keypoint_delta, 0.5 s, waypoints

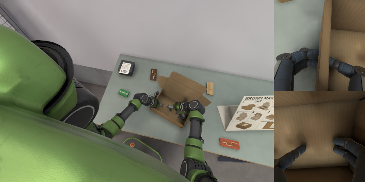R 291 915 293, 0 100 1, 84 0 -54, 59, tips 0 -38 137, 12 37 138, -12 39 138. L 152 912 394, 29 83 47, 84 1 -54, 6, tips 0 15 127, 12 -8 131, -12 -8 131. Base. Camera 926, 0 88 47, 100 0 0

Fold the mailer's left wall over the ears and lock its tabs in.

R498513498487499507514499491t500487507i500505505m500500507 L499503498497503496505503492t500501500i500500500m500500500 B500500500
